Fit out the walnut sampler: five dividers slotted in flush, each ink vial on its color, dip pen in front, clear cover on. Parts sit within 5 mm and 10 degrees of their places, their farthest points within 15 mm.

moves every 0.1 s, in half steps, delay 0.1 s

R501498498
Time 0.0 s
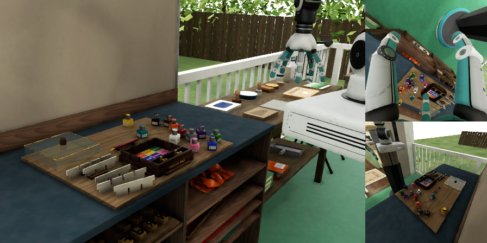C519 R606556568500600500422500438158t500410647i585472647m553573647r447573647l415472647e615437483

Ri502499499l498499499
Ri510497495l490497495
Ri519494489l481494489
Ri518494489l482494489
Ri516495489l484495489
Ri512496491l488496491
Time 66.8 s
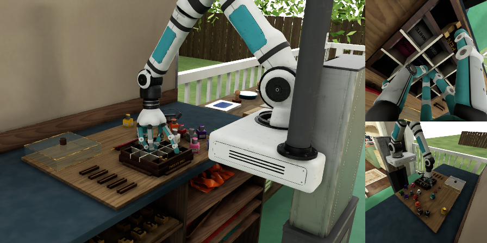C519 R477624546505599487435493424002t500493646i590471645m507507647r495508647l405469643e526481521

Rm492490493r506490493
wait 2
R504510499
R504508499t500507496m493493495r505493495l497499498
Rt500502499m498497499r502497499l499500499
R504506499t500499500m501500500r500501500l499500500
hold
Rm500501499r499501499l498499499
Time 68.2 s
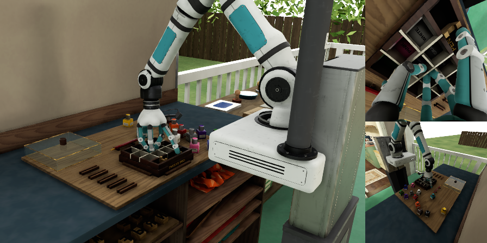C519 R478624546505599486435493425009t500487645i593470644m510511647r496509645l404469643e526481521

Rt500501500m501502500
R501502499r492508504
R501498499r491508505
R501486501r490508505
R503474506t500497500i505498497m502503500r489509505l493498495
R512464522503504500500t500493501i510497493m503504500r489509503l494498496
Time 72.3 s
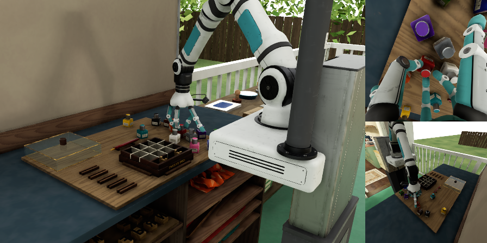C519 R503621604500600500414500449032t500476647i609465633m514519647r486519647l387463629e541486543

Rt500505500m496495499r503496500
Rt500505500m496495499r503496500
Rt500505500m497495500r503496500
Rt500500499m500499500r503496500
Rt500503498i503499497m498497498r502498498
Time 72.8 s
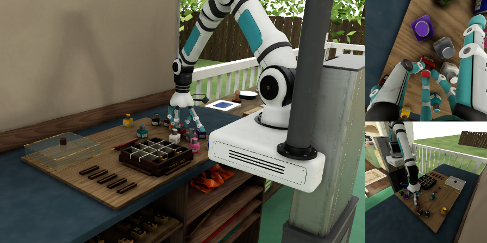C519 R503621605500600500414500449019t500483647i609465633m510514647r489515647l387463629e541486543

Rt500507496i501500499m496495496r504496496l505502504
Ri497501502m496496497r503497497l506502505
R501496499t500506497i496501503m497497498r502498498l506502505
R501484499i497501502r502497498l506502505
R501470499l506502505
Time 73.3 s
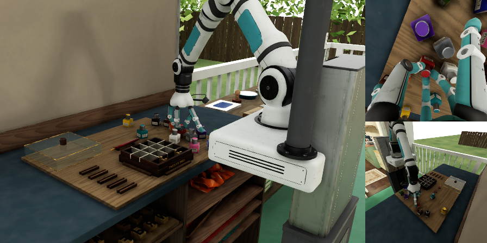C519 R503621604500600500414500449018t500483647i604466637m509513647r490514647l392465633e541486543

R499446496i502499499l506502504
R495430488m498495497r503496498l506502504
R483434469t500506497i502499499m497495497l506502504
R469452450500502500500t500507497i499500500m497494497l507502504
R457474434500504500500i498501502r503495497l507502504
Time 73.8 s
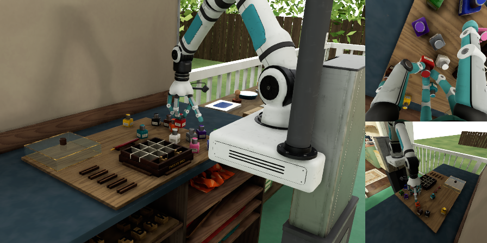C519 R501607601500600500414500449018t500483647i603466638m509513647r489514647l401468640e544479536

R450490424l506502503
R448496418499504501500l505502503
R448498418499504501500
R446498419500504500500i499500500l503501501
R448498418500504500500
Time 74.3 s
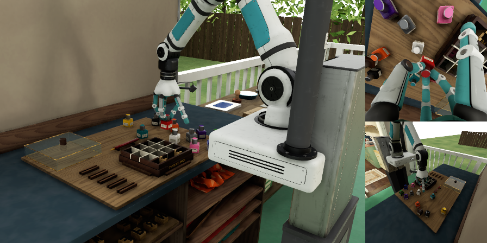C519 R487604581500600500412500452018t500483647i600468640m509513647r489514646l409470644e541474525

R449498420499504501500i498501501r503496498
R449498420499504501500i495502503
R447498421499504501500
R447498421499504501500
R449498422500504500500i496501502
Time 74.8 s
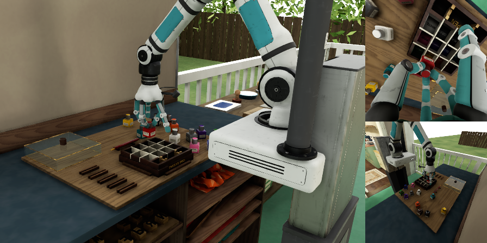C519 R471604558500600500410500456018t500483647i596469642m509513647r489514647l411471645e535473516

R453498427
R465506443499502501500
R479516462i498501501
R492522483
R499522496
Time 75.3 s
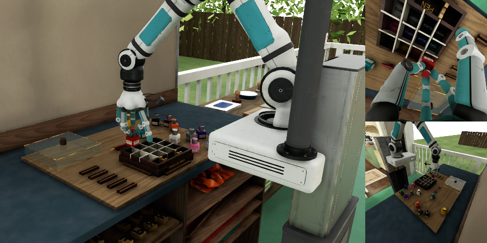C519 R460606540500600501409500458018t500483647i592470644m509513647r490514647l411471645e529475510

R501514501i498500501
hold
hold
hold
hold
hold
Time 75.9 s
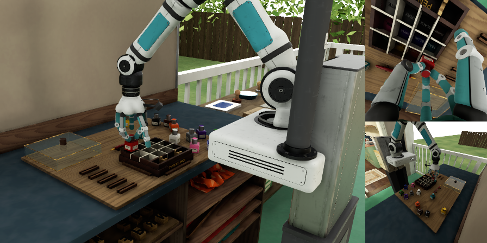C519 R459610540500600500409500458018t500483647i590471645m509513647r490514647l411471645e527476511

R504496502
hold
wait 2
R503506500499502499500
R504516502
R503526503499502499500
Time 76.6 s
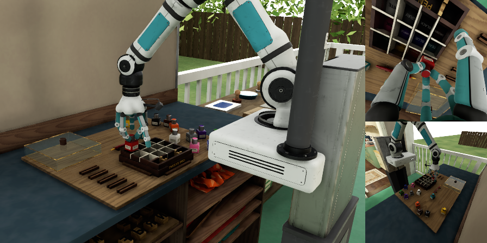C519 R459610540500600500409500459018t500483647i590471645m509513647r490514647l411471645e527477511

R503532500
R503532500
R503526500t500505497m497496497r502497498
R503514500t500502499m499499499r501499499
R504500499t500499500m500501500r500501500
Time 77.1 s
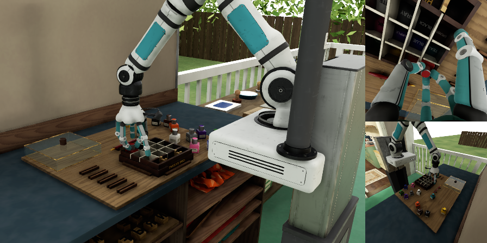C519 R459619540501600499409501459018t500483647i590471645m509513647r489514647l411471645e522481513

Rm501501500r499501500
R503494500t500499500
R501484501t500499500m501501500r499501500
R503470503t500499500i503499499m501501500l497499499
R509464513t500496500i505498497m503504500r497504500l494498497
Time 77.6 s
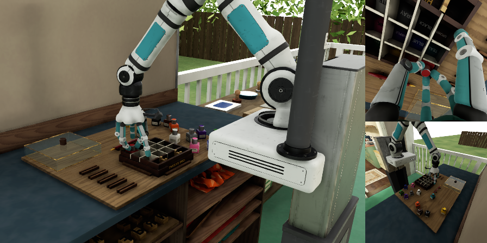C519 R459618540501600499409501459021t500481647i590471645m510514647r489515647l411471645e523480513

R517466531t500495500i512496493m503505500r497504500l488496493
R527478557i515495490m503504500r498503500l487496492
R536492578i515495489l488496492
R541498587i509497493l491497493
R544498590i507498494l492498494
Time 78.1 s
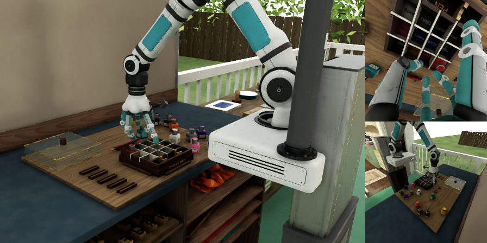C519 R464611552501600499409500459032t500476647i605466636m514519647r486519647l398467637e528478516

R542498591i505499496
R542498591501502501500
R542498591l497499498
R542498591503500500500l497499498
R542500591
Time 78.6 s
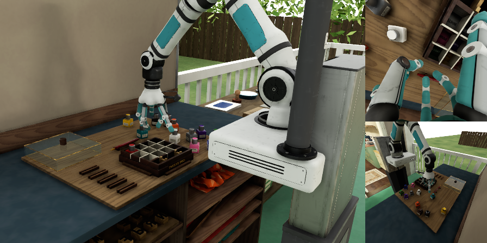C519 R476611577500600499408500460032t500476647i612464630m514519647r486519647l389464631e532480528

R542500591
R542498591
R542498591
R541498590
R541498587
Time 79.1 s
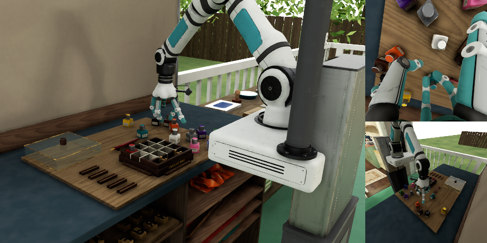C519 R487611603500600499408500460032t500476647i612464630m514519647r486519647l387464629e536486540

R537498577501502501500
R529500562
R517508536
R508514515
R503510503
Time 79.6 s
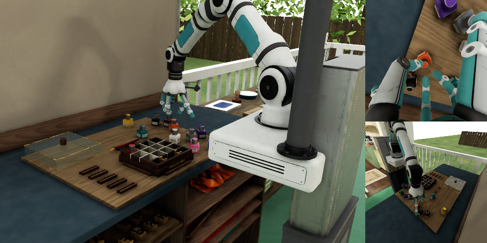C519 R495612622500600499408499461032t500476647i612464630m514519647r486519647l387464629e539493549

hold
hold
hold
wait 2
R500498497
hold
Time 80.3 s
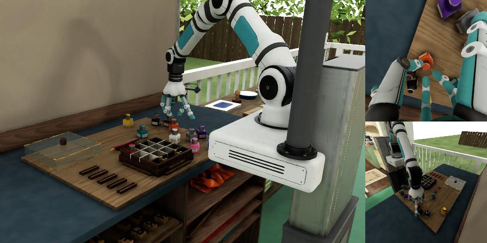C519 R495614623500600500408500461032t500476647i612464630m514519647r486519647l387464629e538494550

hold
hold
R501504499
R501514499
R501522499
R500524500
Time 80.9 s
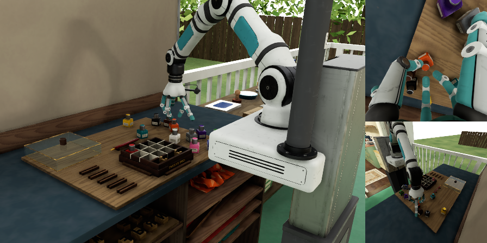C519 R495615622500600500408500461032t500476647i612464630m514519647r486519647l387464629e538494550

R500522500
R501516499
R503506497
hold
R501498499
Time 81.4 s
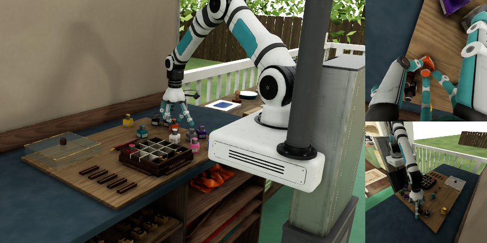C519 R495621623500600500408500461032t500476647i612464630m514519647r486519647l387464629e537497552

Rt500503500m499498500r501499500
Rt500506500m497496500r503496500
Rm497496500
Rt500506500m497495500r503496500
Rt500506500m497495500r503496500
Rt500507499m497495500r503496500
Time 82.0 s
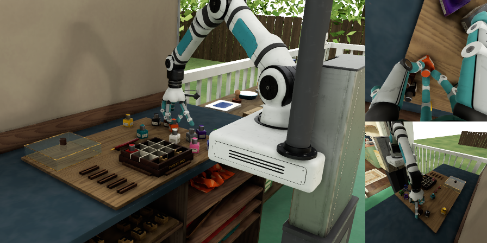C519 R495621623500600500408500461022t500482647i612464630m511516647r488516647l387464629e537497552

Rt500503498m499499499r501499499
Rt500505496m497496497r503496497l501500501
R501500499t500508495i496501503m495494496r504494496l505501504
Ri493502506l508502506
R501496499i492503507
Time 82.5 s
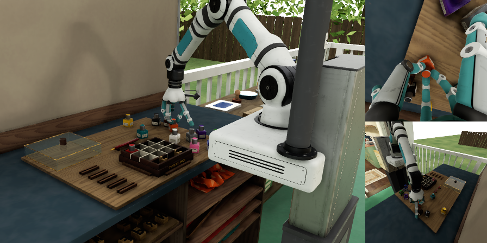C519 R495621623500600500408500461018t500484647i609465632m510514647r489514647l390464632e537497552

R501484499i494502504m496495497l506502505
R502470496i496501503l506502504
R497452484500504500500l506502504
R489440467500512500500i495501503l506502504
R479450444500522500500i498501501l507502504
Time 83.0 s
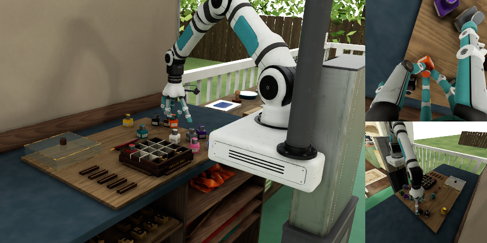C519 R494613620500600500407500463018t500484647i601467639m510514647r489514647l400467639e538494550

R471472423500528500500
R466488412500532500500i498501501l507502504
R465496408500534500500i496501502l506502503
R465498408500536500500i495501503
R467496406497536500500i496501502m496494496
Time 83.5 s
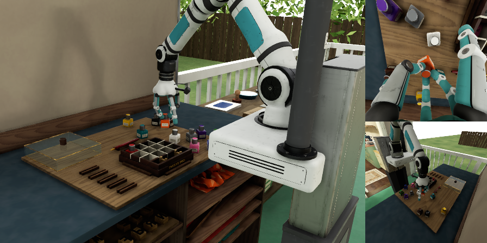C519 R485608598500600501400500491018t500484647i596469642m510514647r489514647l409470644e537483537

R468496408497534500500i496501502
R466498409500534500500
R465498408500534500500
R465496408499534501500t500507497i498501501m496495497r505495497
R466496409499536501500
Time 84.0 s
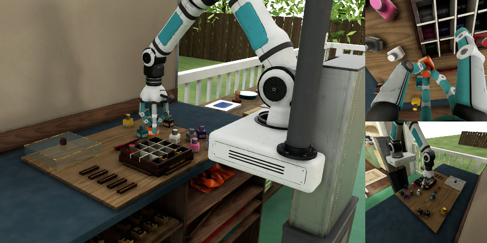C519 R475608572500600501403500525018t500484647i592470644m510514647r489514647l410471645e534478524

R468496411499536501500
R472498418499530501500
R477498432499526501500
R487504455500518500500
R494510478500508500500
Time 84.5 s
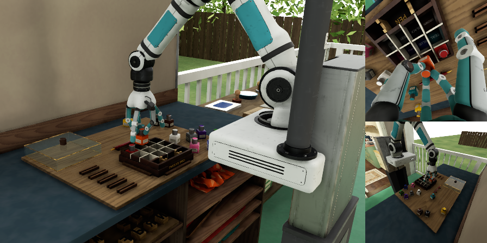C519 R467608550500600501414500552018t500484647i590471645m510514647r489515647l410471645e532475514

R499506493499504501500
R501500499
hold
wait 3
R503498503
R504498504
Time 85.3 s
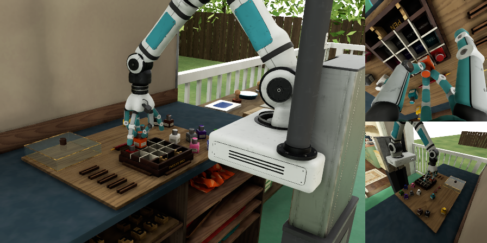C519 R466610548500600500416500554018t500484647i590471645m510514647r489515647l410471645e530475514

hold
hold
hold
R503504500501498499500
R503512500
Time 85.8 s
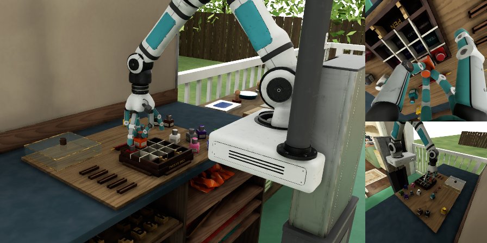C519 R466610549500600500416500554018t500484647i590471645m510514647r489515647l410471645e530475514

R503522500501498499500
R504532502
R504534502
R503528500t500505497i499500500m497496497r503496497
R503514500t500502499m499499499r501499499
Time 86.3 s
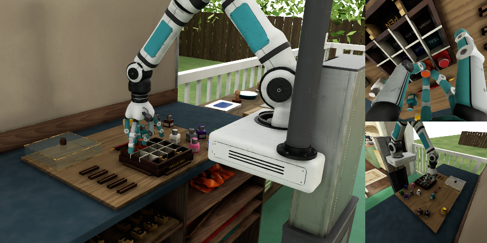C519 R466618549501600501415500553018t500484647i590471645m510514647r489515647l410471645e526479516

Rt500499500i501500500m500501500r500501500
R504496499i501500500
R503494500t500499500m500501500r499501500
R503482500t500499500m501501500
R501468507r499501500
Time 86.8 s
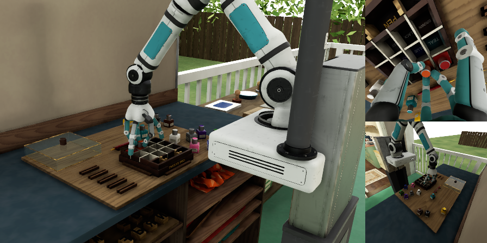C519 R466618549501600501415500553022t500482648i591471645m511515647r488516647l410471645e525479516

R496464525501498501500t500496500i501500499m503503500r497503500l498500499
R489468548501496501500t500494500i511496493m503504500r497504500l489496494
R483480574501496501500t500495499i513496492r498503500l484495491
R478492592503496503500i513496492
R475498601503494503500i512496491l488496491
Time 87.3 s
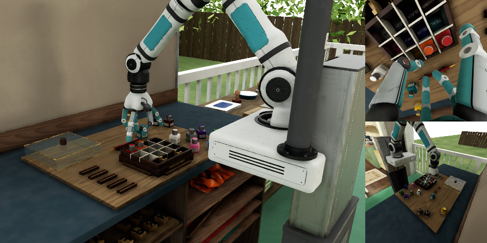C519 R463611562500600502414498551031t500477647i600467639m514519647r486519647l398467638e527479519

R475500601503492503500i510497492l492498493
R475498601504494504500l493498494
R475498601504494504500i504498496
R477498599503494503500i502499498
R475498601503494503500
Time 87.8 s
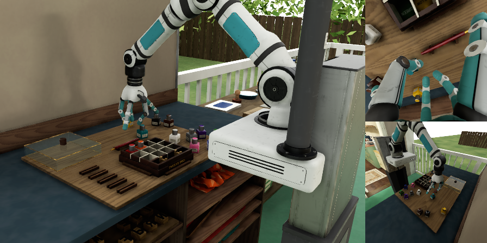C519 R455611590497600504411495545032t500476647i612464630m514519647r486520647l387464629e522490532

R475498601506494503500
R475500601506494503500
R474498599504494504500
R475498598504494504500
R479498587
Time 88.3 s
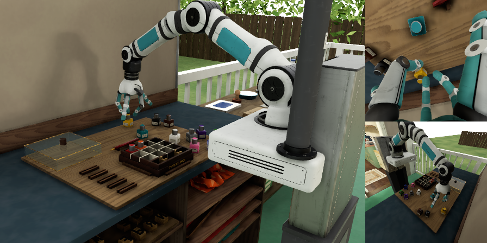C519 R447611618494600507408492539032t500476647i613463629m514519647r486520647l387463629e518508546

R481500574503496503500
R487506552
R494514527504498502500
R500510508
R500502500501500501500
